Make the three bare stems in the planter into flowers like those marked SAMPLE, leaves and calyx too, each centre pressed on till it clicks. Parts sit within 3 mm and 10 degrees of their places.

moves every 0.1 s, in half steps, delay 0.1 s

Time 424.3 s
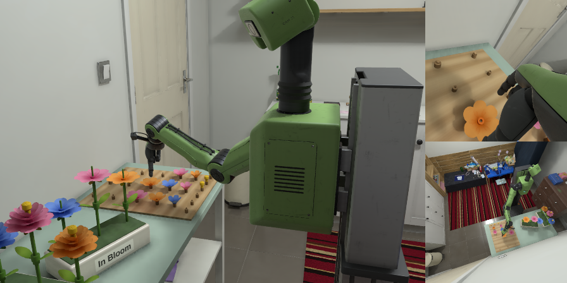C517 R438636593491600498481500598058t515497624i515596625m506543574r490540566e512611535

hold
hold
hold
R519504504500496500500
R515510504500492500500
R509518505500490498500
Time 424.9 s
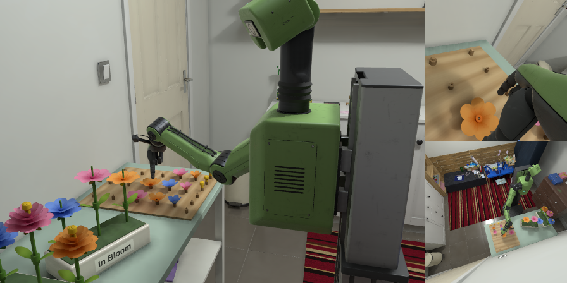C517 R439638594492600498482500598058t515497624i515596625m506543574r490540566e513612535

R507524505500488496500
R511526505500488498500
R514524502502492500500
R518522502500494500500
R520522502
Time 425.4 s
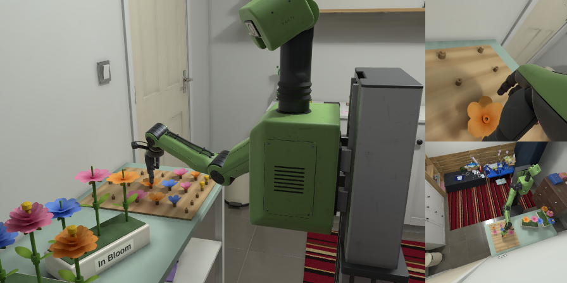C517 R436645595494600499474500597058t515497624i515596625m506543574r490540566e511613533

R520520502
R520516502
R520508502500498502500
hold
hold
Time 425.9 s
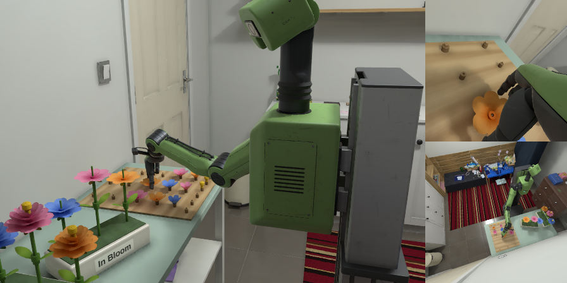C517 R436650594495600499472500596058t515497624i515596625m506543574r490540566e512614532

Rt500504500i500495500
Rt500512500i500489500
Rt500505501i500494501m500500499r500500499
Rt500502500i500497500m499500500r500499500
Rt500499500i500499500m499500500
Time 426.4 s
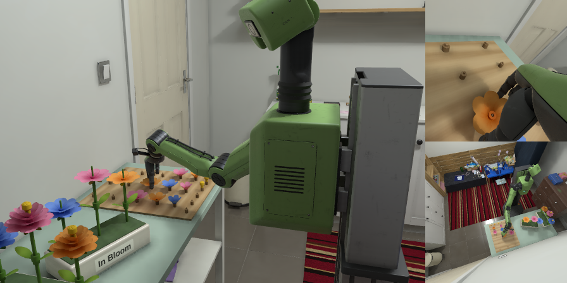C517 R436650594494600499472500596046t515504625i515588626m506543574r490540566e512614532

Rt500505500i500494500m500500499r500500499
Rt500501500i500497500m501500500r500501500
Rt500503500i500501500
Rt500501500i500497500
Rt500502500i500496500m500500498r500500498
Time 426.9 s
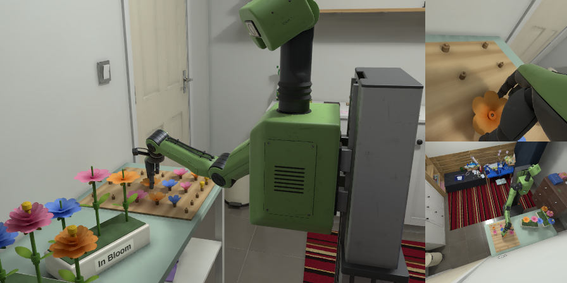C517 R436650594494600499472500596044t515506625i515586625m507543574r490541566e512614533

R520496502t500502500i500495500m500500497r500500497
R520490502t500503500m500500497
R520482502t500504500m500500497r500500497
R520474502498502500500
R520468502m500500498
R520454502i501496500r500501499
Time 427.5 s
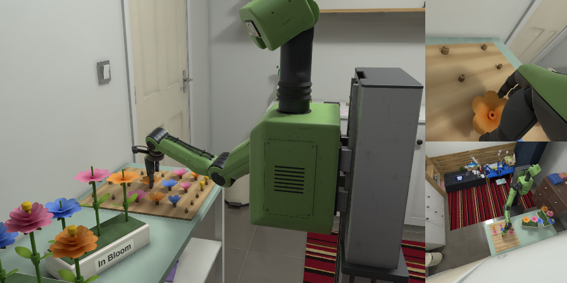C517 R436646594495600498473500596043t515506625i515585625m507543569r490541562e511612533

R520440502500500502500
R518418498
R515406494500496500500
R513396492500494500500
R515394490498494500500
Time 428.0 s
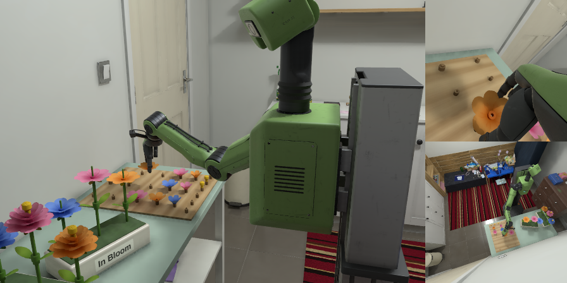C517 R435627593495600499473499596043t515506625i516585625m507543568r490542561e507606536

R519392488498492500500
R522392485500492500500
R528398482500492500500
R532406482500492500500
R532420484500492500500
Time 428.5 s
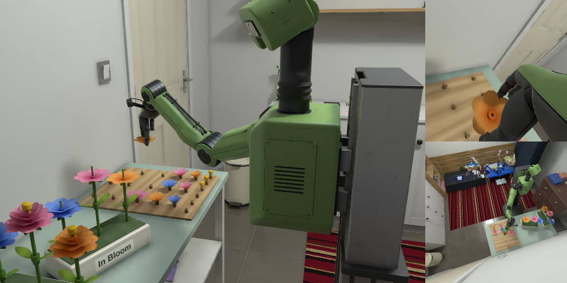C517 R435600589495600499467500594043t515506625i516584625m507543568r490542561e501594538

R533436486500494500500
R531456490498496500500
R527472493498496500500
R524490497
hold
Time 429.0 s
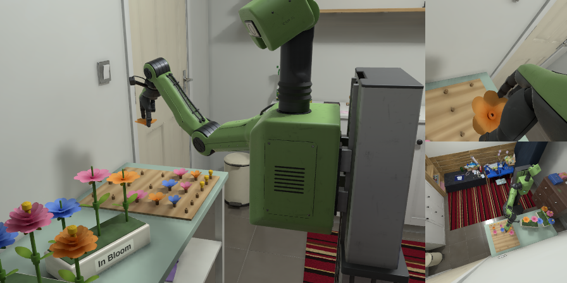C517 R438585586495600498463500593043t515506625i516584625m507543568r490542561e499588539

hold
B499500501
B493500507
B482500520
R520506500 B467499535
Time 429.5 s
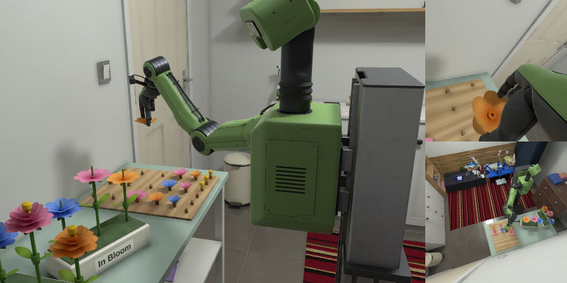C517 R437585584496600498461500592043t515506625i516584625m507543568r490542561e499588538

R522502497 B455498549
R524502497 B445497559
R522504499 B438497566
B433496570
R521508505500498502500 B433496572
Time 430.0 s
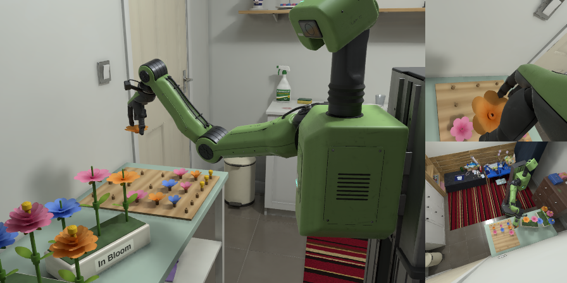C517 R436584549495600497442500582043t515506625i516584625m507543568r490542561e506588517

Rt501504500i499497500 B435496570
B442497562
B450498552
R482502486 B463499541
R481508512498502498500 B476499527
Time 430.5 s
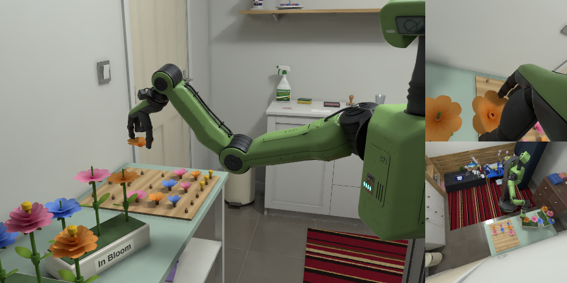C517 R445584517495600497427498568043t516506625i514585625m507543568r490542561e516590502

R490514530 B490500512
R496506515
hold
hold
hold
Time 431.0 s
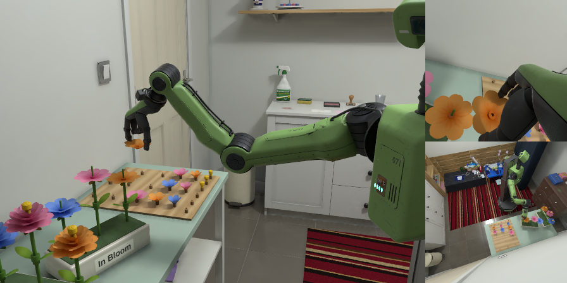C517 R444584514496600496425500566043t516507625i514585625m507543568r490542561e517588498

hold
hold
hold
Rt499503500i501496500
hold
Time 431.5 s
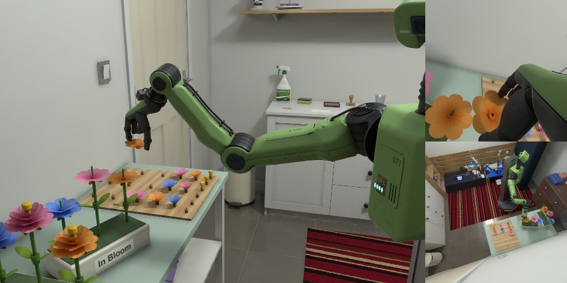C517 R444584515496600496425500566043t516507625i514585625m507543568r490542561e518588498

hold
R495508493500498500500
R488514485500494500500
R479520476498492498500
R472526467498488498500
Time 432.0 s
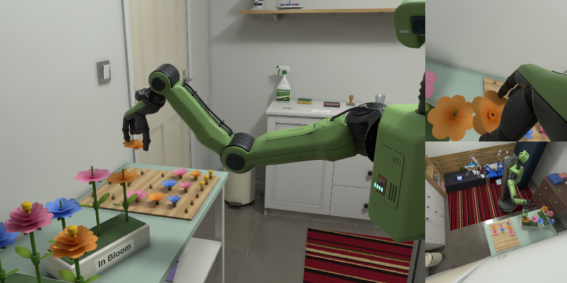C517 R442585512497600495423501564043t515506625i515584625m507543568r490542561e517588496

R465524458498484498500
R464528456498484498500
R471534463500488500500
R481540476500494500500
R493540491
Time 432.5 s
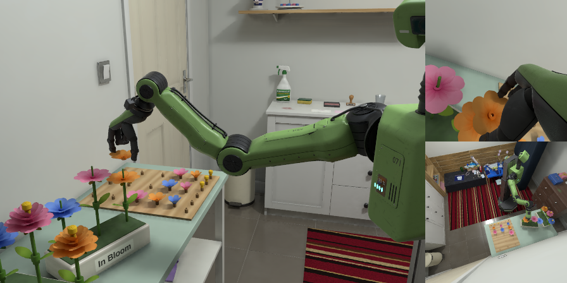C517 R435590504498600494417502555043t515506625i515584625m507543568r490542561e514587491

R498532498
R500522498
hold
hold
hold
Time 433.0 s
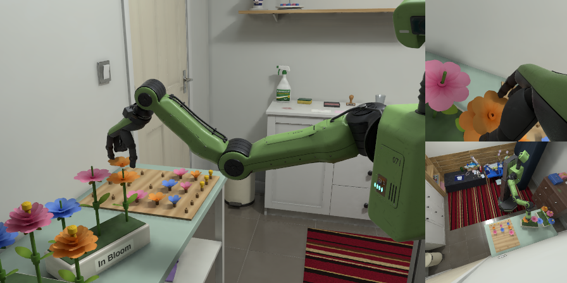C517 R434594503499600494417502555043t515506625i515584625m507543568r490542561e515589490

hold
hold
hold
R500508502
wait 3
R500516500500502500500
R500522502498504500500
R500524502
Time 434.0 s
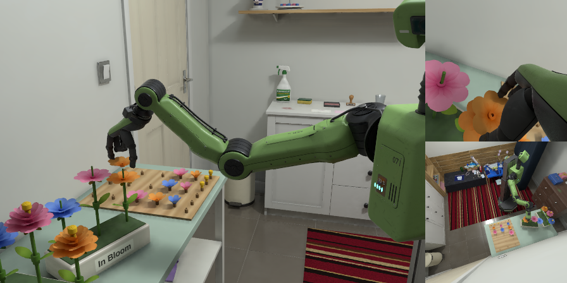C517 R434595503498600493417503556043t515506625i515584625m507543568r490542561e515590490

R498520502500502500500
R498518500
R500516500
R500516500
R500514500
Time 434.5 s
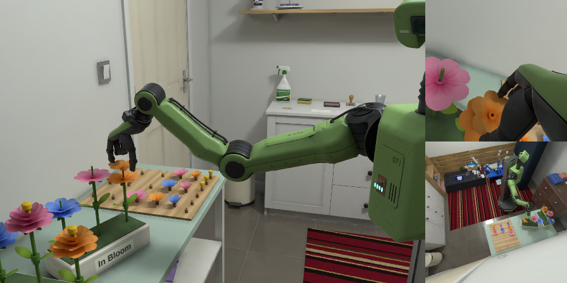C517 R434597504498600493418503557043t515506625i515584625m507543568r490542561e516591490

hold
hold
hold
R502516500500502502500t501505500i500496500r500500499
R502522500t501506500i500494500m500501499
R500528500498504500500m500501498
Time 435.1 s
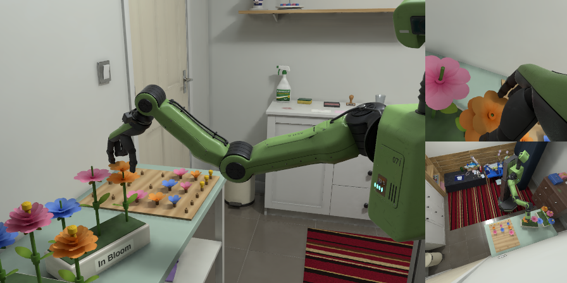C517 R434598504498600493418502558042t515506624i515584625m507543568r490542560e516592490

R500528500r500500499
R500528500500504500500t500506500
R502524500t500504500i500496500
Rt500501500i500499500
R500512498500500500500t500499500i500501500r500500501
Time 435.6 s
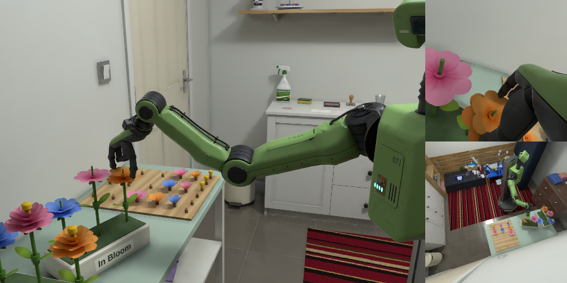C517 R434602504497600493420502560043t516506624i515584625m507544567r490542559e517595491

Rt500498500i500502500
Rt500497500i500503500
R500510500t500496500i500504500
Rt500496500i500506500m500499504r500499503
Rt499498500m500499505r500499504
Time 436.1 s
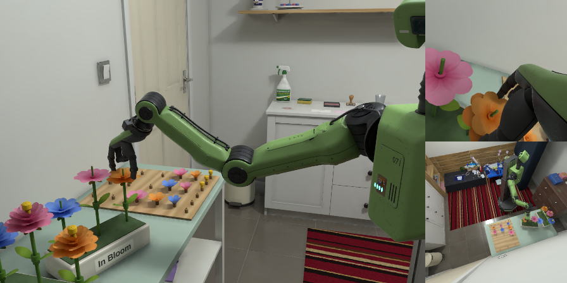C517 R434602504497600493420502560050t516502624i515590625m507544567r490541561e517595491

Rm500500506r500499504
Rr500500503
R500508500m500500503r500500502
R500502500
R500492500
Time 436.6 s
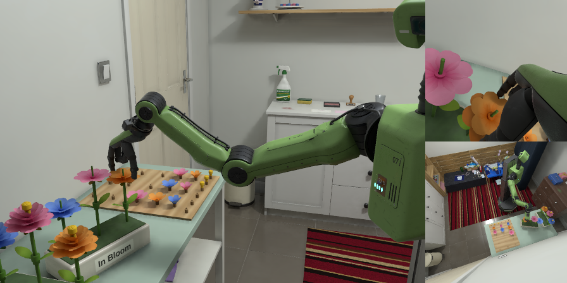C517 R434602504497600493420502560051t515501624i515592625m507544574r490541566e517594491

R500486500500498500500
R500480500
R502476500500496500500
R502470500500496500500
R500464500500494500500
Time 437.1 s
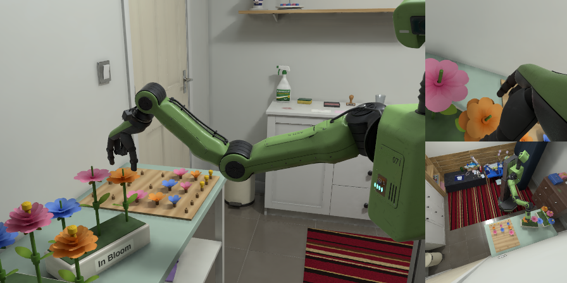C517 R434594504497600493418502558051t515501624i515592625m507543574r490541566e515590490

R500464500500494500500
R500472498
R500484498500498500500
R500496500500498500500
hold
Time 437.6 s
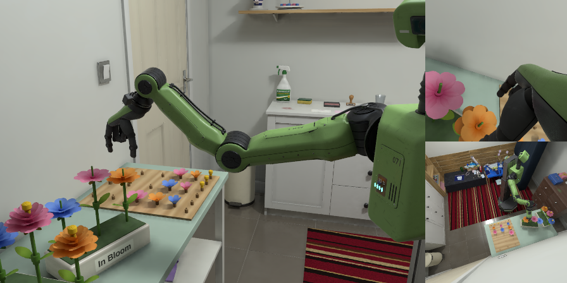C517 R434586504498600492416502555051t515501624i515592625m507543574r490541566e513584490

hold
hold
B501500495
B502500481
B505500462
R502510504 B507500447
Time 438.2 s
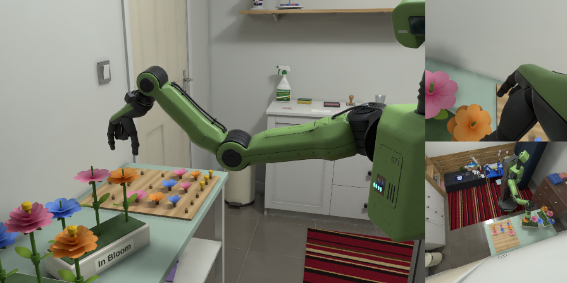C517 R437586512497600493419502559051t515501624i515592625m507543574r490541566e516584495

B507500442
R500510502 B506500447
B504500463
R500508496 B503500483
B505500490
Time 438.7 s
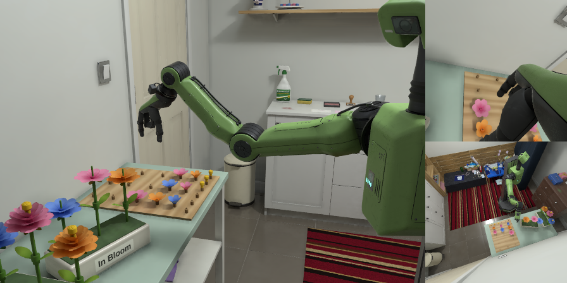C517 R450586539496600493429502570051t515501624i515592625m507543574r490541566e524584509

R498512496 B512500482
R500512502 B520499465
B528499450
B534498438
B539497429
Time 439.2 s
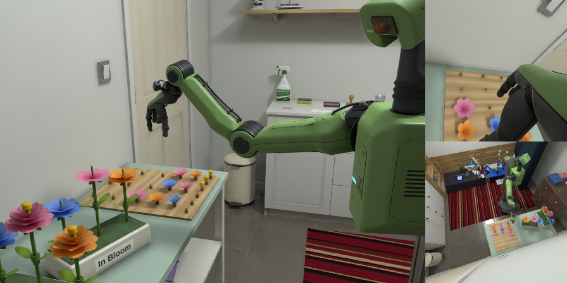C517 R454586560495600494438502579051t515501624i515592625m507543574r490541566e525584521

R500510502 B543497422
B545497421
B545497421
R502508500500500500500 B543497422
B539497429
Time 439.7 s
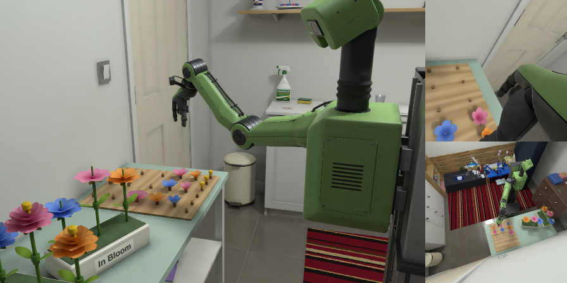C517 R469589603496600495463504593051t515501624i515592625m507543574r490541566e532584545

B534497437
B528498449
R513508494 B522498464
R509512495 B515499478
hold
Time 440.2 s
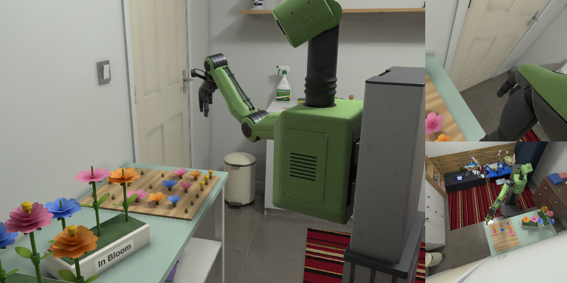C517 R489587625494600496479503598051t515501624i515592625m507543574r490541566e539584559

R523502489
hold
hold
hold
hold
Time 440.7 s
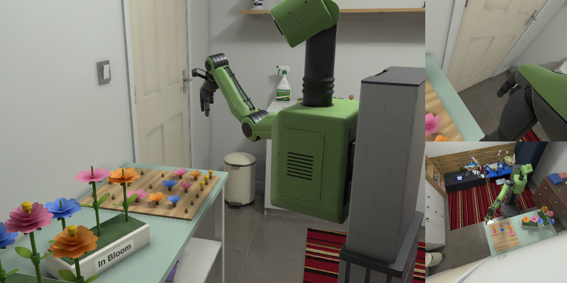C517 R489586624494600496479502598051t515501624i515592625m507543574r490541566e539584559

hold
hold
hold
R518510496
R509518493500498500500
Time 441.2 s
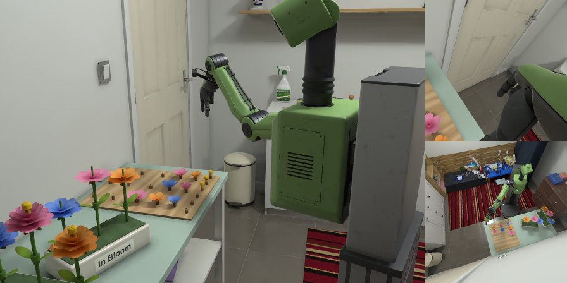C517 R490586624494600496479502598051t515501624i515592625m507543574r490541566e539584559

R499528490500494500500
R490540485502492500500
R481548478502490500500
R472560469502486500500
R465568464502482500500
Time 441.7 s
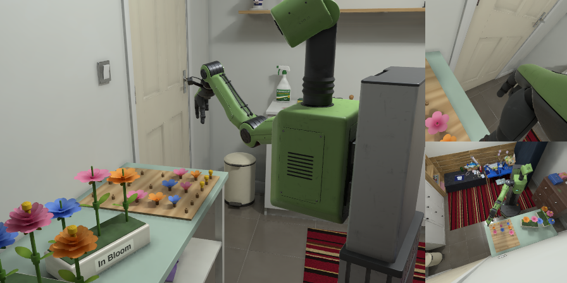C517 R482595621495600497472501596051t515501624i515592625m507543574r490541566e537590555

R460578457502482500500
R460578455502480500500
R462578450502480502500
R461578448500482502500
R463578444498482502500
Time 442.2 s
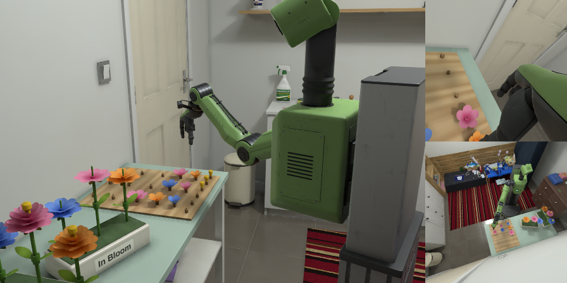C517 R469615609495600498456500590051t515501624i515592625m507543574r490541566e534604546

R465576442498482502500
R469574441499482504500
R471568443499484504500
R477556448499488504500
R482546456499490504500
